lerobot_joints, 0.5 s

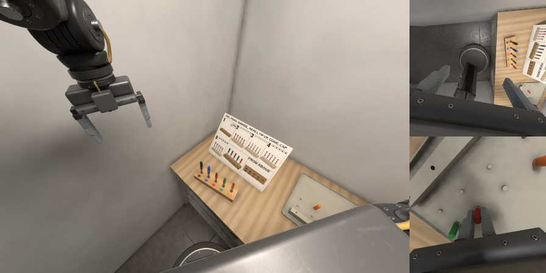R joints 48 91 -133 83 -5 7 -6, 85 -711 39, 0 0 -100, 100 8 0, 14. L joints 138 18 -110 109 -69 47 -164, 431 118 542, -9 -2 -100, 25 -97 0, 110. Torso joints 889. Base. Camera 129 -21 786, 67 -17 -72, -24 -97 0
{"right_j1.pos": 47.8, "right_j2.pos": 91.3, "right_j3.pos": -132.9, "right_j4.pos": 83.5, "right_j5.pos": -4.9, "right_j6.pos": 7.3, "right_j7.pos": -6.0, "right_grip.pos": 13, "left_j1.pos": 138.2, "left_j2.pos": 17.5, "left_j3.pos": -109.6, "left_j4.pos": 108.9, "left_j5.pos": -69.3, "left_j6.pos": 46.8, "left_j7.pos": -164.0, "left_grip.pos": 100, "t1.pos": 889.5, "forward.pos": 0.0, "left.pos": 0.0, "turn_left.pos": 0.0}

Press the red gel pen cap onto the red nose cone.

{"right_j1.pos": 45.2, "right_j2.pos": 97.7, "right_j3.pos": -116.1, "right_j4.pos": 96.4, "right_j5.pos": -19.3, "right_j6.pos": -0.6, "right_j7.pos": -7.9, "right_grip.pos": 0, "left_j1.pos": 138.2, "left_j2.pos": 17.6, "left_j3.pos": -109.6, "left_j4.pos": 108.9, "left_j5.pos": -69.3, "left_j6.pos": 46.7, "left_j7.pos": -164.0, "left_grip.pos": 100, "t1.pos": 889.4, "forward.pos": 0.0, "left.pos": -0.2, "turn_left.pos": 0.0}
